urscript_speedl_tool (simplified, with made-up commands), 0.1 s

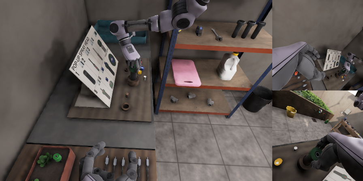R 9 574 725, 0 100 0, 62 0 -79, 43, tips 15 18 124, 23 76 125, 5 77 125, -12 43 56, -28 40 51. L -29 333 129, 19 42 89, 98 0 -21, 52, tips 15 -14 125, 23 -80 126, 5 -81 125, -11 -40 66, -27 -37 60. Base. Camera 1563, 3 73 68, 100 -4 0

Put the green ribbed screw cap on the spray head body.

right: speedl(in_tool([-0.002, 0.001, 0.004, 0.00, 0.00, 0.00]), a=5)
right: rq_move(180)
right: set_thumb([0.000, 0.000, 0.000])
right: set_index([0.000, 0.000, 0.000])
right: set_middle([0.000, 0.000, 0.000])
right: set_ring([0.000, 0.000, 0.000])
right: set_little([0.000, 0.000, 0.000])
left: speedl(in_tool([0.000, 0.000, 0.000, 0.00, 0.00, 0.00]), a=5)
left: rq_move(117)
left: set_thumb([0.000, 0.000, 0.000])
left: set_index([0.000, 0.000, 0.000])
left: set_middle([0.000, 0.000, 0.000])
left: set_ring([0.000, 0.000, 0.000])
left: set_little([0.000, 0.000, 0.000])
set_base([0.000, 0.000, 0.00])
